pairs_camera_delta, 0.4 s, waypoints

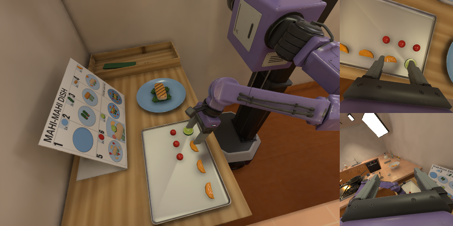R 77 -464 432, -12 81 -58, -98 1 21, 94. L 92 78 600, -32 69 65, -28 -73 63, 64. Camera 593, -7 -64 -77

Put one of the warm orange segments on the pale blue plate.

R: position x=-1 y=+0 z=+0 rotation rx=+0.0 ry=+0.0 rz=+0.0 | L: position x=+2 y=+53 z=+29 rotation rx=-0.5 ry=-3.0 rz=-4.6
